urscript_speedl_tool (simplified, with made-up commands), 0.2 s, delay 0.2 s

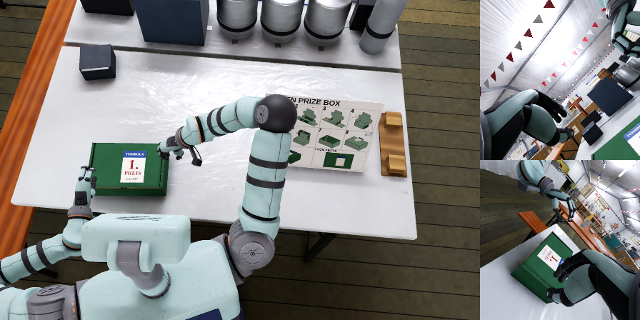R -189 1143 513, 0 100 0, -100 0 10, 20, tips 13 23 104, 18 55 105, 4 56 106. L -422 1135 448, 0 57 82, 5 82 -57, 19, tips 13 -23 104, 18 -55 105, 3 -55 105. Base. Camera 2111, 2 91 40, 100 -2 0

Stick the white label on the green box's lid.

halt
